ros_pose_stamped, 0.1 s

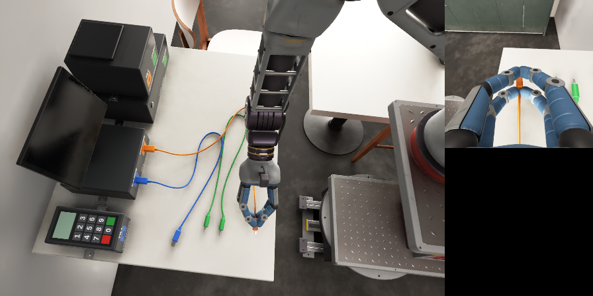R 618 165 60, -8 78 -62, 100 9 -1, 0, tips 18 -3 146, 18 6 147, -18 9 147, -18 -7 146. Camera 712 311 759, 1 -41 -91, -99 -11 4
pose: {position: {x: 0.6176, y: 0.1648, z: 0.0604}, orientation: {x: -0.607, y: -0.664, z: -0.291, w: 0.325}}
gripper: {position: 0.0000}
thumb: {thumb_x: 0.0183, thumb_y: -0.0027, thumb_z: 0.1463}
index: {index_x: 0.0184, index_y: 0.0063, index_z: 0.1473}
middle: {middle_x: -0.0184, middle_y: 0.0089, middle_z: 0.1465}
ring: {ring_x: -0.0184, ring_y: -0.0070, ring_z: 0.1460}

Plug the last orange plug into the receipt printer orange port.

pose: {position: {x: 0.6175, y: 0.1649, z: 0.0653}, orientation: {x: -0.607, y: -0.665, z: -0.291, w: 0.326}}
gripper: {position: 0.0005}
thumb: {thumb_x: 0.0183, thumb_y: 0.0344, thumb_z: 0.1149}
index: {index_x: 0.0184, index_y: -0.0447, index_z: 0.0974}
middle: {middle_x: -0.0184, middle_y: -0.0419, middle_z: 0.0997}
ring: {ring_x: -0.0184, ring_y: 0.0424, ring_z: 0.1002}
